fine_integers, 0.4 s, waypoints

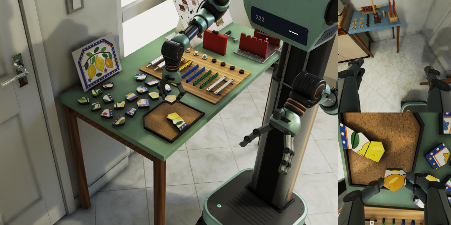R 271 -360 64, 0 0 -100, 33 -94 0, 42, tips 0 -30 145, 12 30 146, -12 29 146. L 470 249 299, 71 1 -70, -6 -100 -8, 126, tips 0 75 145, 12 -74 147, -12 -74 147. Base. Camera 1242 688 1130, -53 -57 -63, -75 67 2
27075,-35978,6415,30962,5238,10,4214,0,-2958,14523,1151,3050,14624,-1152,2884,14646,47009,24877,29878,-28528,1360,-11935,12610,0,7513,14545,1151,-7407,14654,-1152,-7407,14654,0,0,0

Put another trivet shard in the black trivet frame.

26373,-29368,5498,31436,890,0,2747,0,-1910,14276,1152,2249,14467,-1152,2052,14496,47011,24967,29852,-28535,1359,-11957,12610,0,7516,14543,1151,-7410,14652,-1152,-7410,14652,0,2,2
